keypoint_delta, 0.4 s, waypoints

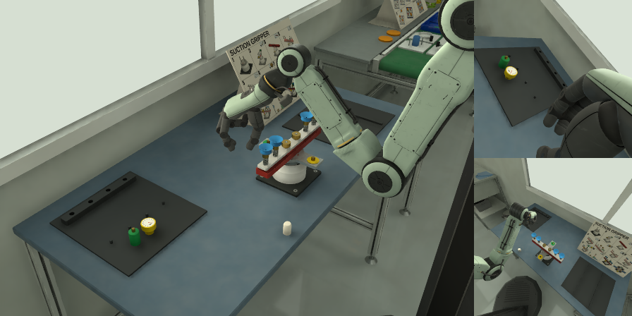R 7 696 1061, 0 100 -1, -99 0 13, 27, tips 20 35 147, 30 81 149, 8 81 149, -13 49 79. Base. Camera 916, 0 57 82, 100 1 0

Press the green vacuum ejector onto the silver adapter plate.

R381548437506500500491499502t499494501i501502500m500502501r500500501 B500500500
